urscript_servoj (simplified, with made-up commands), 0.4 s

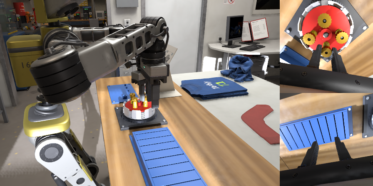R joints 80 102 -64 132 102 -100 43, 261 -384 202, 1 0 -100, 19 98 1, 40. L joints 90 -11 -95 81 -90 85 -160, 350 -140 103, 0 0 -100, 95 32 0, 24. Torso joints 434. Base. Camera -13 -915 468, 37 85 -37, 91 -41 -2
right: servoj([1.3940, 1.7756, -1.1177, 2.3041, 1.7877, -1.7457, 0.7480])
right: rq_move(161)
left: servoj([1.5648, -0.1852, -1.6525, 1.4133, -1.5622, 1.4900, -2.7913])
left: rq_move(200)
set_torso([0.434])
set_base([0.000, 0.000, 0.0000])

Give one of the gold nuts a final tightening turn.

left: servoj([1.5672, -0.1897, -1.6548, 1.4113, -1.5631, 1.4940, -2.8503])
left: rq_move(175)
